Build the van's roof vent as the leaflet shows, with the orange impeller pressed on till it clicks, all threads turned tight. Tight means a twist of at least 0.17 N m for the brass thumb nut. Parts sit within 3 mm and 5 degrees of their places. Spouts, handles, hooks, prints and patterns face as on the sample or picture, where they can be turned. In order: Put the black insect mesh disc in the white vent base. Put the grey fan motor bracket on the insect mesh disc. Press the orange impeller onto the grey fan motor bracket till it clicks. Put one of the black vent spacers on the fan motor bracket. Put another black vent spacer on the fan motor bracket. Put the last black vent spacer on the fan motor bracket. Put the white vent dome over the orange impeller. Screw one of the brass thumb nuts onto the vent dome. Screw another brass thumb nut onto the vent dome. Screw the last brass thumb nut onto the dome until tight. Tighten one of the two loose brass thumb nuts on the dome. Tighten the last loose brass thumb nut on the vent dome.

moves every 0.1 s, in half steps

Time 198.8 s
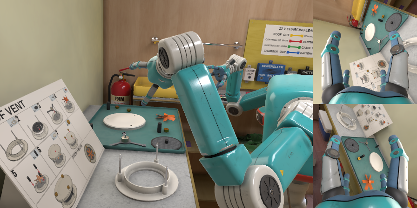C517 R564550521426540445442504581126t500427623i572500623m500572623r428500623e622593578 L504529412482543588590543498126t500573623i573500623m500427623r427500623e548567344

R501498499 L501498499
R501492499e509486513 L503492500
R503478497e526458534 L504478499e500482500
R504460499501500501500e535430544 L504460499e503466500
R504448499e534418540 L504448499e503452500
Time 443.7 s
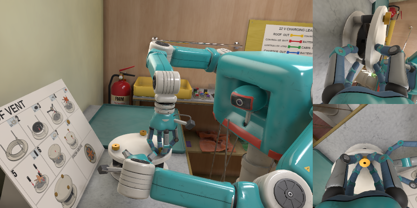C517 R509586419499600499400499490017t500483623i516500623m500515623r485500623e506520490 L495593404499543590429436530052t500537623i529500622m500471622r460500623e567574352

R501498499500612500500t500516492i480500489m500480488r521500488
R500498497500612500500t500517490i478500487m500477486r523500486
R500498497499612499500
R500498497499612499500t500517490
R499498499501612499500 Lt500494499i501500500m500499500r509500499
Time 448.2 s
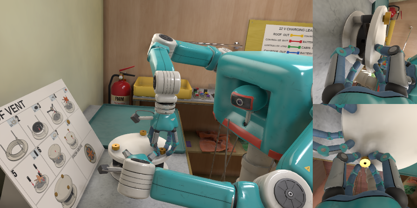C517 R509586419499600500558501582029t500479624i520500623m500522624r478500624e508513489 L495593404499543590429436530048t500536623i525500621m500475621r460500623e567574352

R500500500500510500500t500506500i496500501r506500500
R500500500499522499500t500506500i495500500m500494500r506500500 Lt500494499i502500500m500498500r508500499
R500500500499536499500t500506500i495500500m500494500r506500500 Lt500496499i503500501m500496501r507500499
R500500500500568500500t500501499i499500499m500498499r503500499 Li504500501m500495501r505500499
R501500499501596499500t500507496i490500495m500488494r512500494
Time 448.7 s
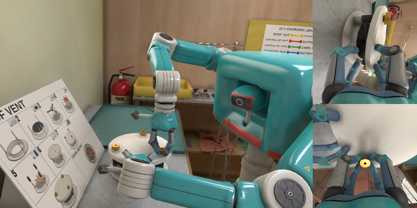C517 R509586419499600499585501553021t500484624i516500623m500519625r482500625e508512489 L495593404499543590429436530052t500537623i528500622m500472622r460500623e567574352

R503502500501612499500t500513492i481500489m500479487r521500487 Lt500493499i498500499m500502499r511500498
R503500500501606499500t500517490i476500485m500473483r526500484 Lt500492499i496500499m500504499
R501498499500568500500m500475485r524500485
Ri477500486m500476486r523500486
R501498499500506500500t500515492 Lr511500499
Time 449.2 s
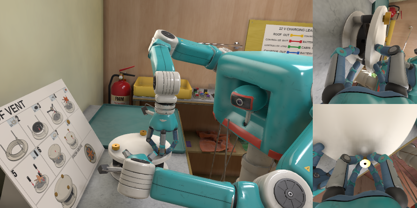C517 R509586419499600499600501496017t500486622i515500622m500516623r485500623e509510488 L495593404499543590429436530049t500536623i525500621m500475621r460500623e568574352

hold
hold
R501498499500538500500 Lt500493499i501500500r510500499
R501498499500570500500 Lt500494499i502500500m500498500r508500499
R501498499499556499500 Lt500495499i504500501m500497501r507500499
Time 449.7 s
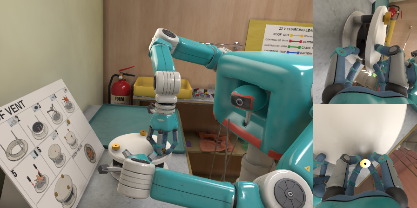C517 R509586419499600500594501466017t500486622i515500622m500516623r485500623e510509487 L495593404499543590429436530049t500537623i526500621m500474621r460500623e568574352

Lt500496499m500496501r506500499
Lt500494499i500500501m500500501r509500499
Lt500492499i497500499m500503499r511500499
Lt500494499i498500499m500502499r508500499
L503510500t500498500i500500499m500500499r503500500
L503504500t500501500i503500501m500497501r499500500
L503494497t500503500i505500501m500495501r497500500
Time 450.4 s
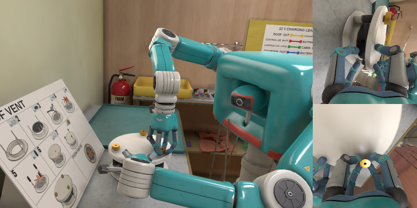C517 R509586419499600499593501463017t500486622i515500622m500516623r485500623e510509487 L495593404499543590429436530051t500537623i527500621m500473621r460500623e567573351

L503484494t500504500i505500501m500495501r496500500
L502484496t500505500i506500500m500494500r495500500
R501498499500504500500e494518503 Lt500502500i510500501m500490501r498500500
R501498501i477501486m501476485r523501486e488532511 L502494496i509500501m500490501r501500500
R501498501e491524508 L501486480i507500501r502500500
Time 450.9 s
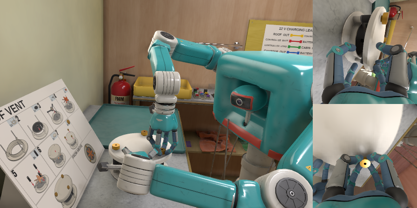C517 R509586419499600499592500462017t500486622i515500622m500516623r484500623e508512488 L495591403500545590429437531066t500542623i537500623m500463623r456500623e567572350

L502474460i504500500
R503498497500504500500 L501464436m500498500
R505498490500508500500 L502460419
R506498480500512500500 L502452411i501500500
R507498472499516499500 L501446407
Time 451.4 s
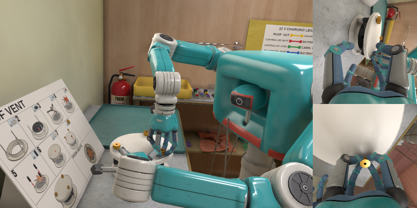C517 R509586417499600500591501458017t500486622i515500622m500516623r485500623e509513486 L495582386499544590429437531069t500542623i541500623m500459623r458500623e567565344

R508498468499518499500t500514492i477501486m501476485r523501486 L500450418
R508500465500518500500i477501486m501476485r523501486 L501458434
R510500464500518500500i477501486m501476485r523501486 L502474460
R510500461497518500500i477501486m501476485r523501486
R509500462497516500500i477501486m501476485r523501486
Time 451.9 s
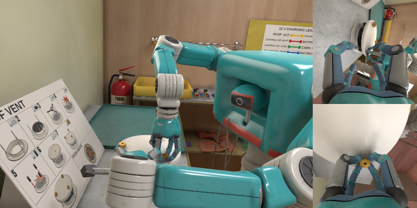C517 R511586409499600500583501444017t500486622i515500622m500516623r484500623e513515479 L495573371499544590429437531070t500542623i541500623m500459623r458500623e566556340

R508500465500516500500i477501486m502476485r523501486
R508500468500514500500i477501486m502476485r523502486
R508500471497510500500i477502486m502476485r523502486
R506500480497506500500i477502486m502476485r523502486
Ri477502486m502476485r523502486
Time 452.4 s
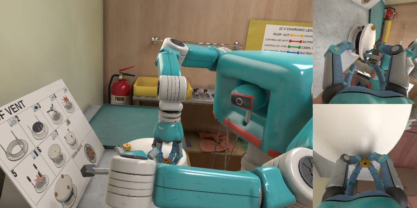C517 R512586402499600500575501434017t500485622i516500622m500516623r485500623e518517472 L495573372499544590429437531070t500542623i541500623m500459623r458500623e566556340

Ri477502486m502476485r523502486
Ri477502486m502476485r523502486
Rt500512494i481501489m502480489r519501489
Rt500505498i492501497m501492497r508501497
Rt500499500i501500500m500501500r499500500
Rt500498500i502500500m500502500r498500500
Rt500497500i503500500m500503500r497500500
Rt500496500i503500500m500504500r496500500
Rt500490501i508500500m500508500r491500500
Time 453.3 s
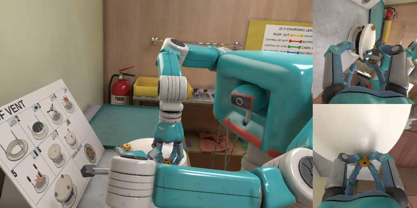C517 R512586402499600500575500434025t500482622i520500623m500520623r480500623e518517472 L495573372499544590429437531070t500542623i541500623m500459623r458500623e566556340

Rt500489501
Rt500488501
Rt500489502
Rt500490502
R498494504t500490503
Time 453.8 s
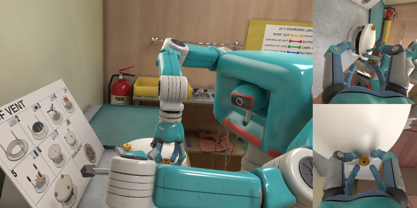C517 R512586401499600499575500434039t500474621i526500623m500526623r473500623e518517472 L495573372499544590429437531070t500542623i541500623m500459623r458500623e566556340

R497482506
R498458507499494501500
R502434509494488503500t500501501
R508418517488472508500t500506499 L503496500
R514416527481452515500t500507499
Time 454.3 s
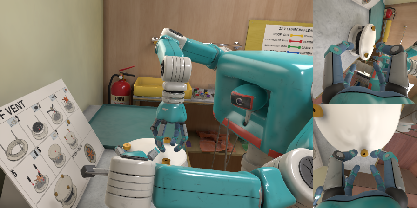C517 R513573404497600495582500443044t500469624i526500623m500526623r473500623e516508477 L495573371499544590429437531070t500542623i541500623m500459623r458500623e566556340

R522428542475436523500
R529446555475430529500
R533470559479440527500
R533490554486454524500
R523500533494474514500
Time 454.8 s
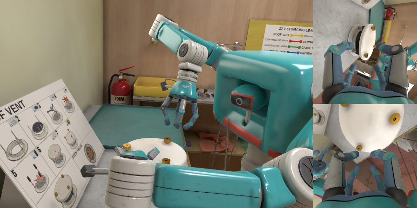C517 R520562417482594470598517494039t500473623i526500623m500526623r473500623e509496499 L495573371499544590429437531070t500542623i541500623m500459623r458500623e566556340

R511500512498490504500
hold
hold
hold
hold
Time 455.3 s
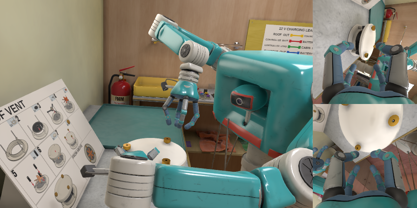C517 R520562417483594470598517496039t500473623i526500623m500526623r473500623e509495500 L495573371499544590429437531070t500542623i541500623m500459623r458500623e566556340

R501498501
hold
hold
hold
hold
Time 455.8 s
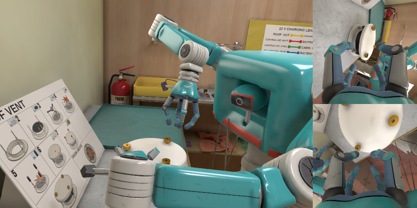C517 R520562418483594470598517496039t500473623i526500623m500526623r473500623e509495500 L495573371499544590429437531070t500542623i541500623m500459623r458500623e566556340

done
